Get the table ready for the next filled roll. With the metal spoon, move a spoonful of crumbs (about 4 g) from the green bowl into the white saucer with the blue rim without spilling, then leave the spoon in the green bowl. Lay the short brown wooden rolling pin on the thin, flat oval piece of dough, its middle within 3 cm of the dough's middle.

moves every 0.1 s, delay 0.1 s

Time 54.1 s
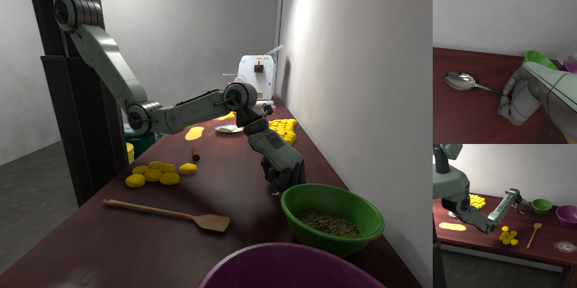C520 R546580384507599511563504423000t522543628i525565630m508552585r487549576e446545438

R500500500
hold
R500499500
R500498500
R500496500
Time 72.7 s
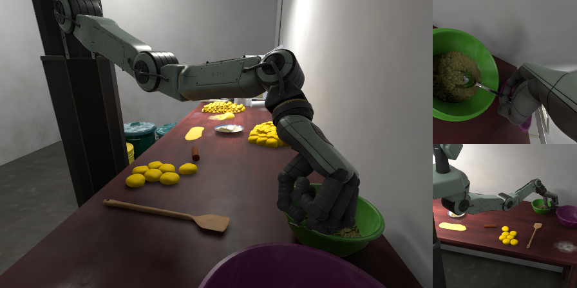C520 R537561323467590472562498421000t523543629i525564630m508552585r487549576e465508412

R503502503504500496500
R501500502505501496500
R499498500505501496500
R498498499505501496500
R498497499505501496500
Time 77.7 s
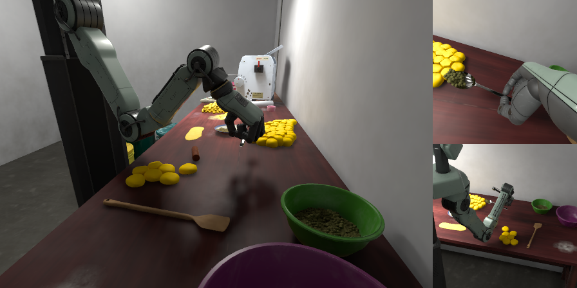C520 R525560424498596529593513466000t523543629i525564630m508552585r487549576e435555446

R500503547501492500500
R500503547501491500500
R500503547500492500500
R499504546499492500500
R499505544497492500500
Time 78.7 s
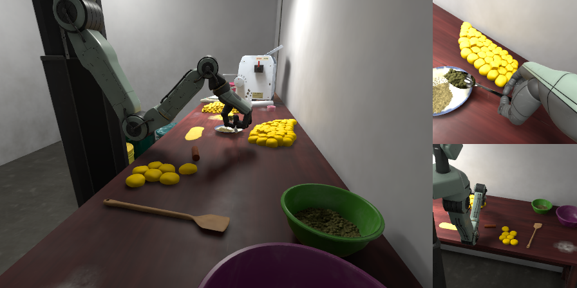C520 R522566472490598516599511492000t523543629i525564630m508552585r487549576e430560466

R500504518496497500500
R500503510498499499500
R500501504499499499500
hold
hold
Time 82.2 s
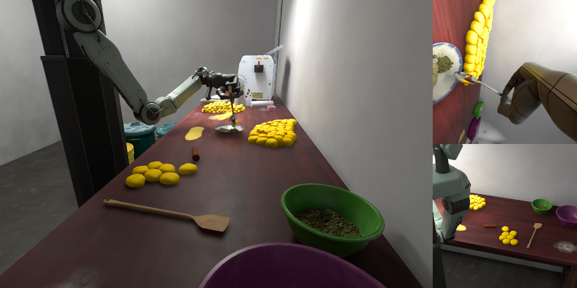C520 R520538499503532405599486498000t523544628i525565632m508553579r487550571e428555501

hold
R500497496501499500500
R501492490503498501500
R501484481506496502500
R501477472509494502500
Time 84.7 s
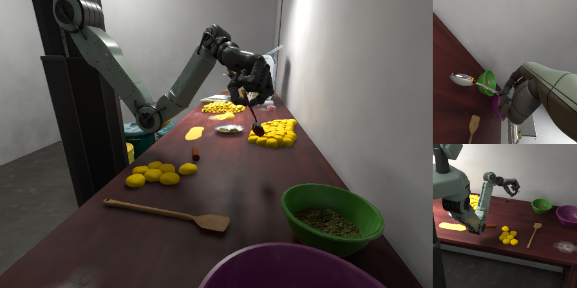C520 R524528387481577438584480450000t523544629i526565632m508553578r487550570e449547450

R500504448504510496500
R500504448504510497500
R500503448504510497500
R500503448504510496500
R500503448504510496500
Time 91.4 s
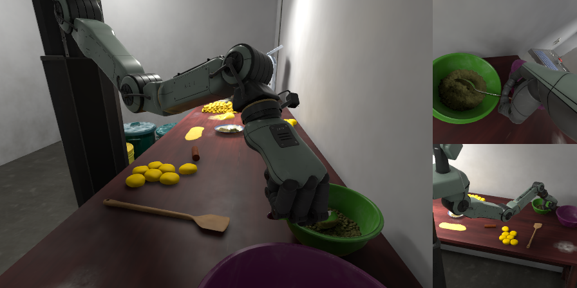C520 R533562329500600499539499408000t523545629i527561630m509555576r487552567e454522412

hold
hold
hold
hold
hold
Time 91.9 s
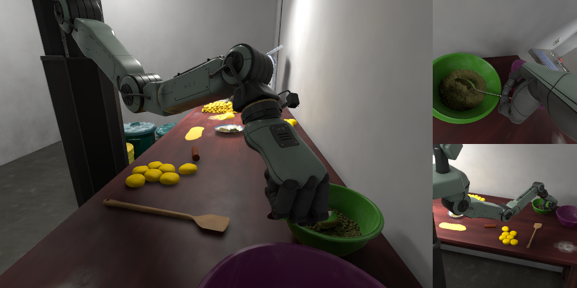C520 R533562329500600499539499408000t523545629i527561630m509555576r487552567e454522412

hold
hold
hold
hold
hold
hold
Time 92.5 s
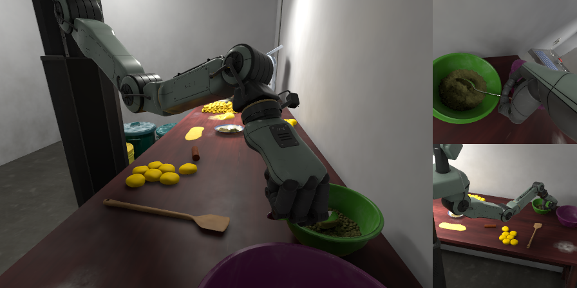C520 R533562329500600499539499408000t523545629i527561630m509555576r487552567e454522412

hold
hold
hold
hold
hold
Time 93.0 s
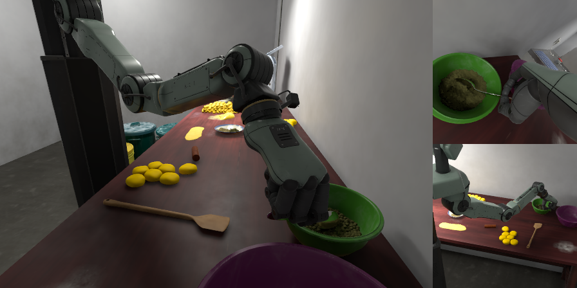C520 R533562329500600499539499408000t523545629i527561630m509555576r487552567e454522412

Ri501490494
Rt502507497i500495498
Rt500499500i501500500
Ri501500500
Ri501501500
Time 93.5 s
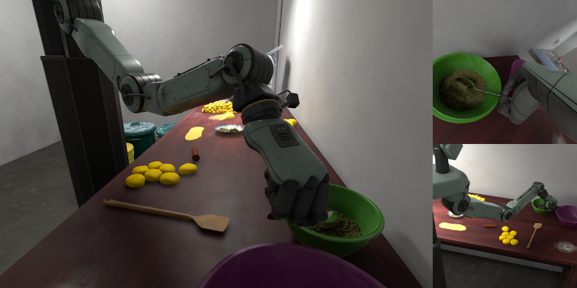C520 R533562329500600499539499408000t523545629i527562631m509555576r487552567e454522412

Rt500498500i500502500
Rt500498500i500502500
Rt500494500i499507500m500500501r500499501
Rt500491500i499513500m500499506r500498506
Rt499490501i497514500m500498509
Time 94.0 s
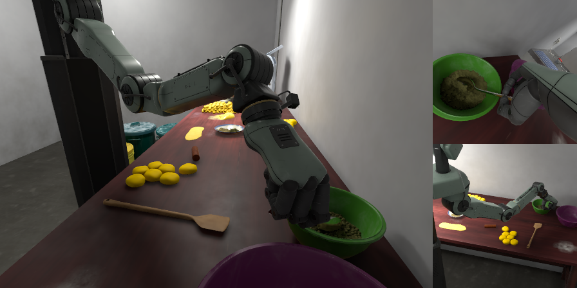C520 R533563329500600499539499408004t523539629i526569631m509554577r487551569e454522412

Rt499490501i497512500m499498509r500499508
Rt499490501i497509500m499500507r500499506
Rt500494500m500500505r500499506
Rt500498499m500500503
Rt500502499
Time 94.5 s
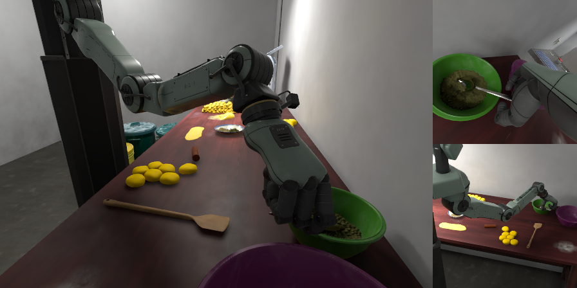C520 R533562329500600499539499408022t522527630i523583631m508552589r487549579e454522412

Rt500502499m500500501
hold
hold
hold
hold
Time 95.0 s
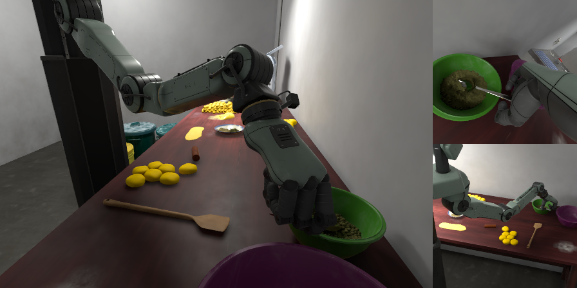C520 R533562329500600499539499408020t522529629i522584631m508552590r487549579e454522412

hold
hold
hold
R500498500
R500493500e500493500
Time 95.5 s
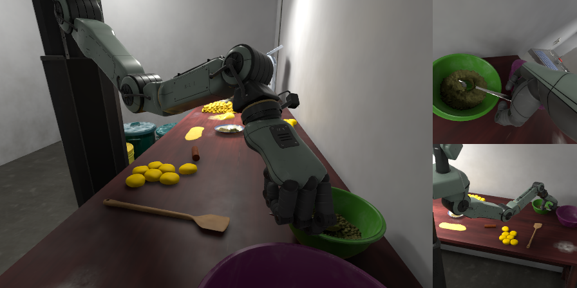C520 R533562329500600499539499408020t522529629i522584631m508552590r487549579e454522412

R500485500e500484500
R500478500e500479500
R499474500e500479499
R500477500e500480500
R500480500e500480500
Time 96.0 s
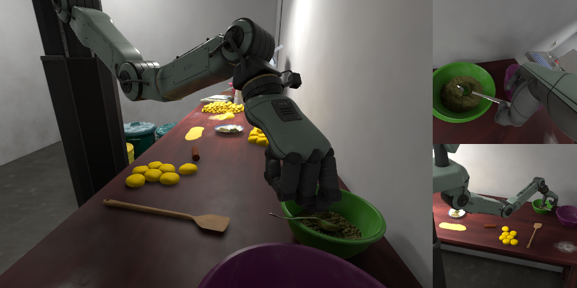C520 R533551329500600499539499408020t522529629i522584631m508552590r487549579e454512412

R500481500e500480500
R500485500e499481501
Re499488501
hold
R500501500
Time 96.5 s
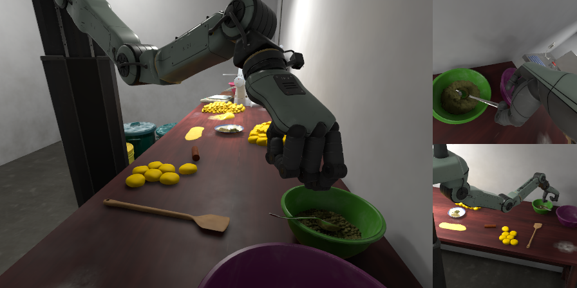C520 R533545329500600499539499408020t522529629i522584631m508552590r487549579e454504412

hold
hold
hold
hold
R498500505500498500500t500499500i500502500
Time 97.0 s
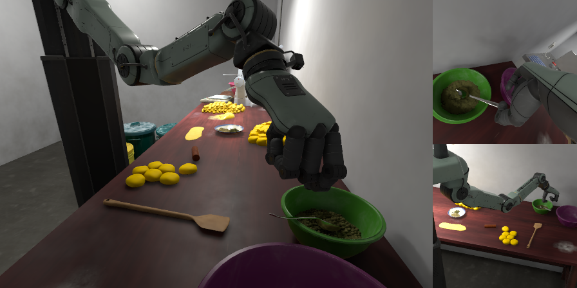C520 R533545329500600499539499408020t522529629i522584631m508552590r487549579e454504412

R495500512500496500500t500496500i500504500
R490501522500492500500
R487501530500489500500
R485502537501487500500
R483502542501485501500
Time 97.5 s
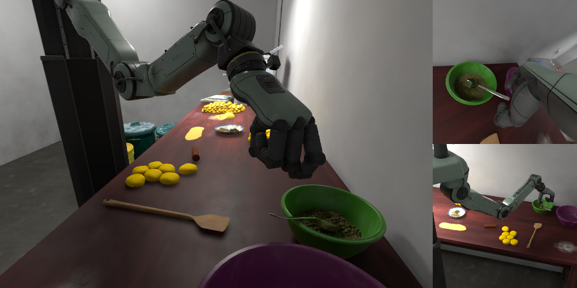C520 R527545342500600498553499415026t522525629i522588631m508552590r487549580e446518419

R481503546501484501500
R481503548501483501500
R480502549501483501500
R480502549501483500500
R480503549502483500500
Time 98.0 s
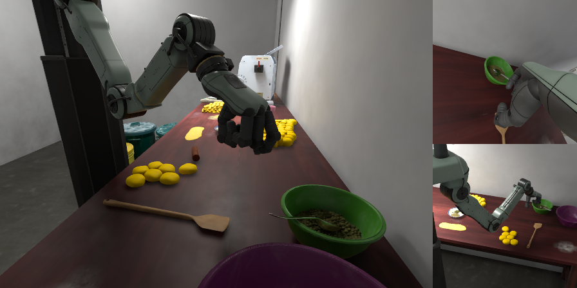C520 R516546368501600498577498436026t522525629i522588631m508552590r487549580e433533433

R480503549502483501500
R480503548502482501500
R480503548502482501500
R480503549501483501500
R480502549501483501500
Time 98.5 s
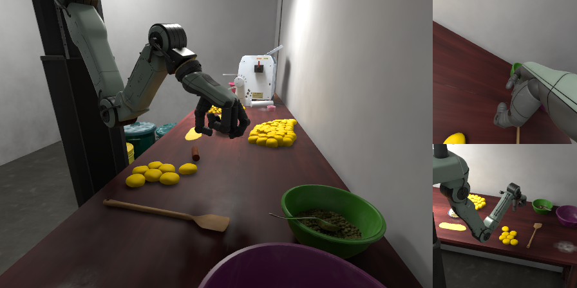C520 R504548395501600498593499465026t522525629i522588631m508552590r487549580e420542445

R480502549502483501500
R480503548502483501500
R481508547501483501500
R482514546501483501500
R483522541502485501500
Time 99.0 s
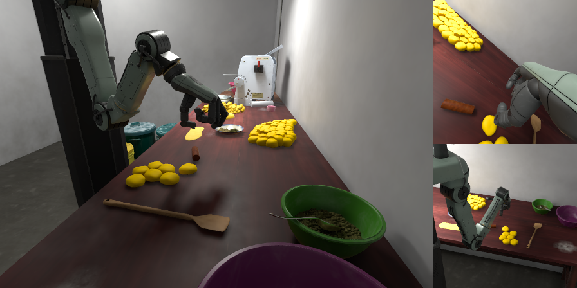C520 R492551421500600498600500496026t522525629i522588631m508552590r487549580e407548456

R485531536502487501500
R488535528501490500500
R491534520501493500500
R495527513501496500500
R497518507500498500500
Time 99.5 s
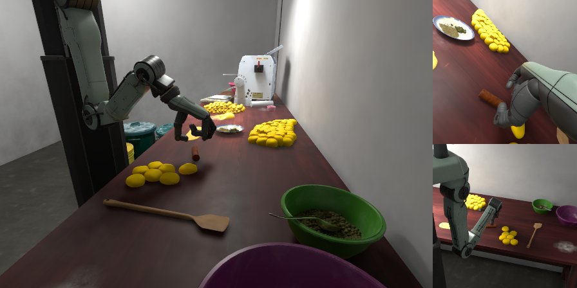C520 R486568435500600500599500513026t522525629i522588631m508552590r487549580e392550467

R498509503500498500500
R499503501
hold
hold
R501503500
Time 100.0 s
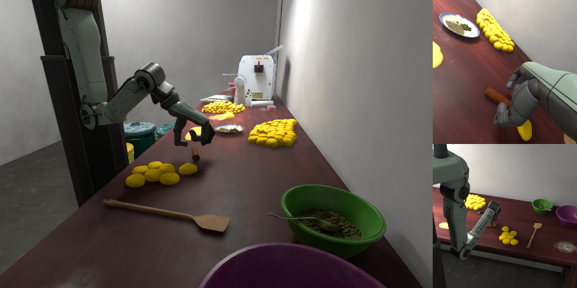C520 R485570435500600500599500515026t522525629i522588631m508552590r487549580e391550468

R501507500
R500513501
R499517501
R500515500
R500510500
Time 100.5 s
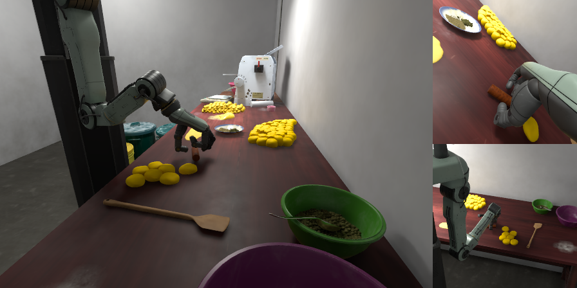C520 R485577436500600500599500515026t522525629i522588631m508552590r487549580e388550470

R500504500
hold
hold
Rt500502500i500498500
Rt500505500i500494500
hold
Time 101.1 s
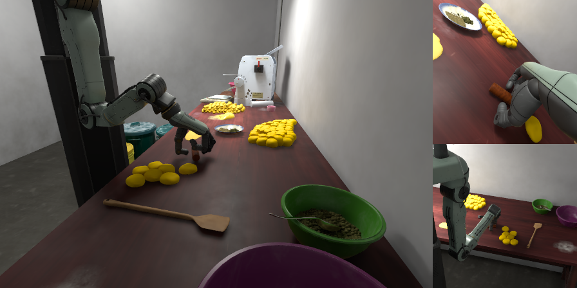C520 R485578436500600500599500515023t522526629i522585631m508552590r487549580e388550470

Rt500504500i501494500
Ri501494500
Rt500502500i501495500
Rt500502500i500495500
Rt500503500i500495500
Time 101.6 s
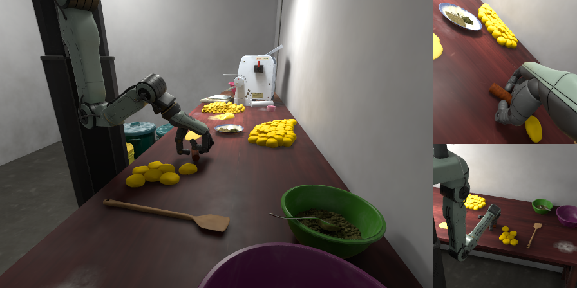C520 R485578436500600500599500515014t522531629i524577631m508552590r487549580e388550470

Rt500504500i500495500
Rt500504500i501494500
Rt500500499i500499499
Rt500501498i500497498m500500499r500500499
Rt501504498i501495497m500500496r500500496
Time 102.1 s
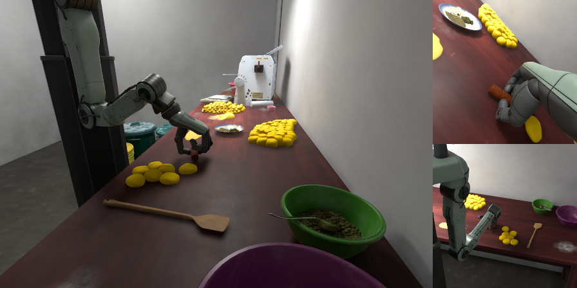C520 R485578436500600500599500515010t522533629i524573631m508552589r487549579e388550470

Rt501506498
Ri501494497m500500496r500500496
Rm500500496r500500497
Rm500500496r500500497
Rm500500496r500500497
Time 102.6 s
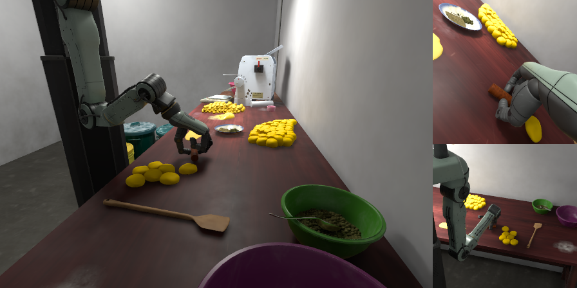C520 R485578436500600500599500515009t523535629i524574631m508553583r487549574e388550470

Rm500500496r500501497
R500500500
R500496502500501500500t499504497m500500497r500501497
R500490505m500501497r500501497
R499481511500502500500
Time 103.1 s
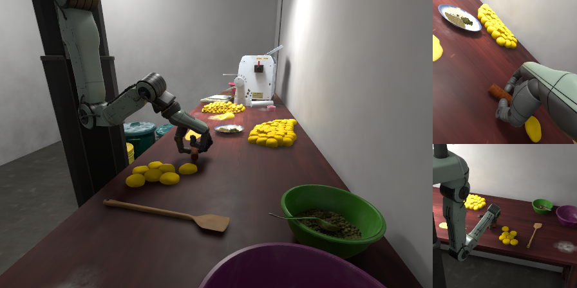C520 R485576437500600500599500514009t523535629i524574631m508553578r487550569e388550470

R498474518500503500500
R498473530500504500500m500501499r499501499
R498476539500506500500
R497484542501506500500
R497493541501506500500
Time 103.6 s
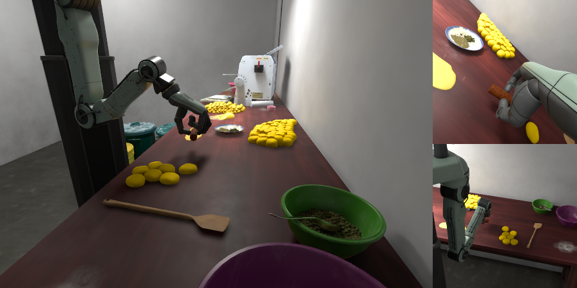C520 R483563454500600499600500504010t523535629i524574631m508554576r486551567e383549471

R497497539500506500500
R497499538501505500500
R497500537501505500500
R497500537501506500500
R497500537501506500500
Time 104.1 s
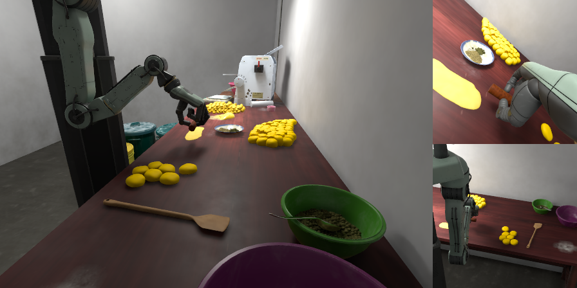C520 R481563475500600499600500493010t523535629i524574631m508554576r486551567e377549467

R498501537500505500500
R498502537500505500500
R497504537501505500500
R497510536501505500500
R497517535501505500500
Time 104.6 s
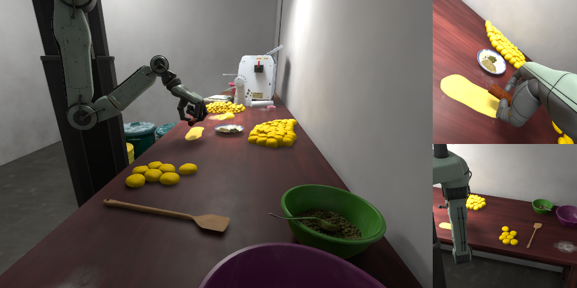C520 R479565495500600499598500482010t523535629i524574631m508554576r486551567e380549463

R498522528501504500500
R499525518501502500500
R499522509501501500500
R499515503
R500508501
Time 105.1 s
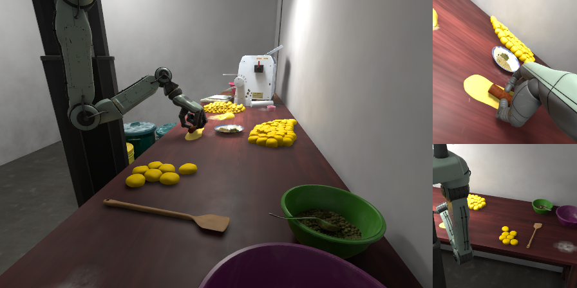C520 R478577505500600500597500478010t523535629i524574631m508554576r486551567e380549461

hold
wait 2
Rt500502499i501495498
Rt500501499i500499499
Rt500499500i500501500
hold
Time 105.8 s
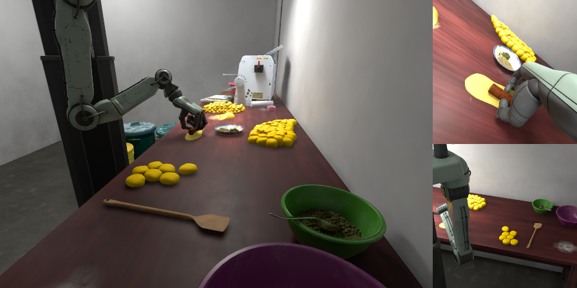C520 R478577505500600500598500478010t523535629i524575631m508554576r486551567e380549461

Rt500498500i500501500
Rt500498500i500501500
Rt500496500i499504500
Rt500494500i499509500m500499504r500499504
Rt500491501i499511499m500499507r501497507
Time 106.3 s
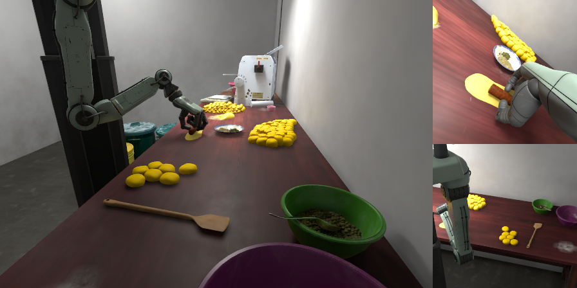C520 R478578505500600500598500478018t523530629i523579631m508554576r486551568e380549461

Rt499490504i499511500m500500507r501497508
Rt497490509i498510505m500500507r501499507
Rt496493510i498508509m500499506r500500505
Rt496496507i498506508m500499505r500500504
Rt497499501m500499503
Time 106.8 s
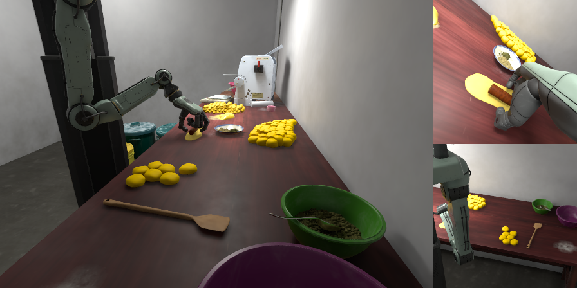C520 R478578505500600500598500478038t519517639i520595639m508553588r487548578e380549461

Rt498500499m500500502
Rt500500499
Rt503500500
hold
R500499500t502500500
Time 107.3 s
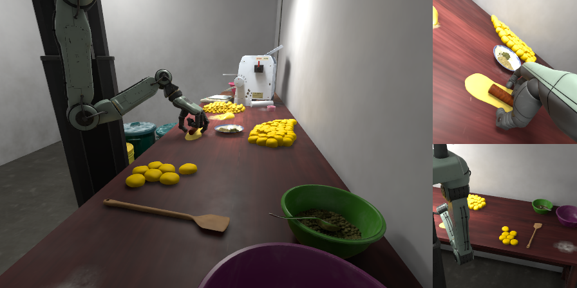C520 R478578505500600500598500478038t519517639i520596640m508553589r487548580e380549461

R500494500
R500487500
R500476500
R500466500
R500459500
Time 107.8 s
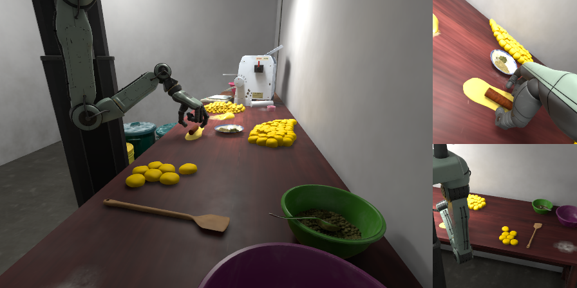C520 R478567505500600500598500478038t520517639i520596640m508553589r487548580e384549464

R500455500
R500458500
R500464500
R500475500
R501485500
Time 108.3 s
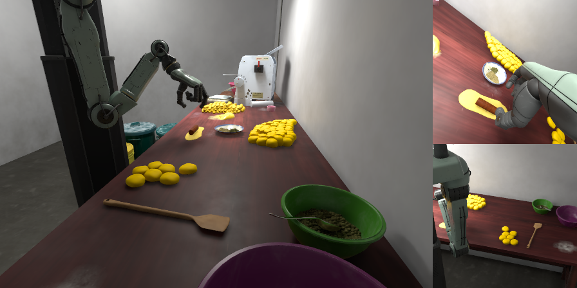C520 R478547505501600500598500478038t520517639i520596640m508553589r487548580e396549472

hold
R500498500
hold
hold
hold
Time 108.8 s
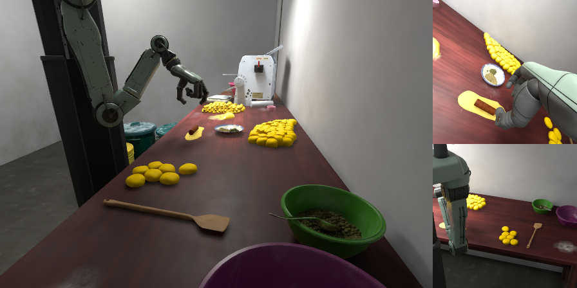C520 R478545505500600500598500478038t520517639i520596640m508553589r487548580e398549473

hold
hold
hold
hold
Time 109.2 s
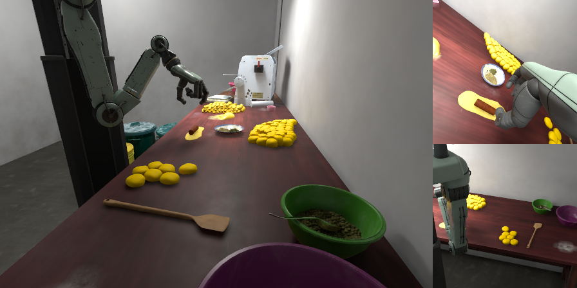C520 R478545505500600500598500478038t520517639i520596640m508553589r487548580e398549473

hold
hold
hold
hold
hold
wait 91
done
